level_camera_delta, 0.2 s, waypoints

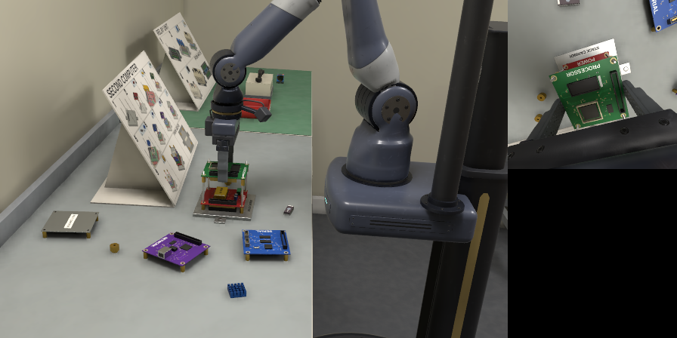R -41 509 1234, 1 100 0, -8 0 -100, 89. Base. Camera 605, 2 38 92, 100 -4 0

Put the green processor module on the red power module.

R500529500500500500490 B500500500
